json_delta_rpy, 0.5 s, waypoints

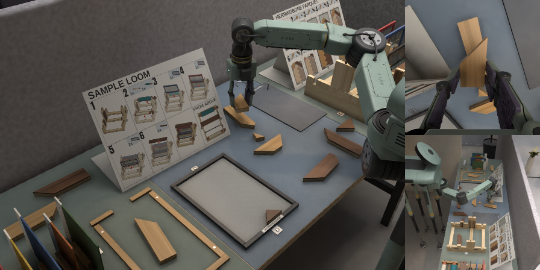R 740 -20 919, -2 -2 -100, -47 -88 3, 43. Base. Camera -23 865 1677, 58 -54 -62, -68 -73 0

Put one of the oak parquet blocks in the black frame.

{"arm": {"position": {"x": -74.6, "y": 37.0, "z": 0.1}, "rotation": {"roll": 1.0, "pitch": 1.9, "yaw": 31.4}, "grip": 0.28}}
